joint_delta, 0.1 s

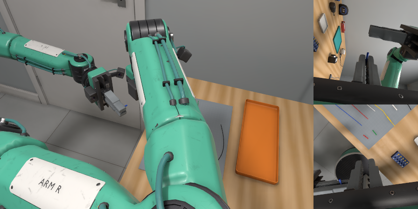R joints 34 114 -22 131 114 -87 62, 334 -457 1025, 0 0 -100, -54 -84 0, 12. L joints 78 -10 -91 86 -12 28 -1, 325 -383 1014, -55 -83 0, 0 0 100, 3. Torso joints 545. Camera -70 -609 1506, 65 21 -73, 32 -95 1

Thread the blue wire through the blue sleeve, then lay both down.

R490481493496478504462499 L500500500499500500500502
